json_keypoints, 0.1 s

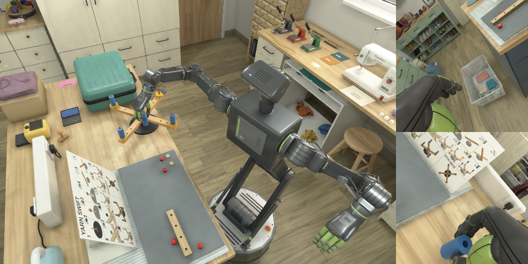R 347 -505 180, -1 0 -100, 99 13 -1, 22, tips 15 27 124, 24 65 125, 6 65 125, -10 43 56, -22 42 51. L 200 474 206, 0 1 -100, -98 17 0, 96, tips 15 12 123, 21 -106 124, 4 -106 125, -13 -107 122, -28 -104 102. Base. Camera 814 460 1150, -46 -52 -72, -75 66 0
{"right": {"points": [347.4, -505.7, 299.7, 325.6, -508.1, 179.9, 367.6, -502.5, 179.6], "thumb": [14.9, 27.4, 124.1], "index": [23.7, 64.8, 125.2], "middle": [6.3, 64.7, 125.5], "ring": [-9.8, 42.7, 56.0], "little": [-22.0, 41.6, 50.8]}, "left": {"points": [199.8, 472.8, 326.1, 142.5, 483.7, 206.2, 256.8, 463.5, 206.0], "thumb": [15.1, 12.0, 123.1], "index": [21.1, -105.7, 124.2], "middle": [4.0, -106.2, 125.3], "ring": [-12.5, -106.9, 121.5], "little": [-28.1, -104.4, 102.2]}, "base": [0.0, 0.0, 0.000]}

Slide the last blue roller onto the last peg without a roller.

{"right": {"points": [319.8, -549.1, 313.1, 304.6, -548.8, 193.3, 332.0, -549.6, 192.9], "thumb": [16.1, 38.7, 121.4], "index": [22.8, 59.7, 123.8], "middle": [6.0, 59.2, 123.7], "ring": [-9.9, 42.0, 56.3], "little": [-21.3, 40.8, 51.5]}, "left": {"points": [199.4, 472.9, 326.2, 142.1, 483.7, 206.3, 256.3, 463.5, 206.0]}, "base": [0.0, -0.1, 0.000]}
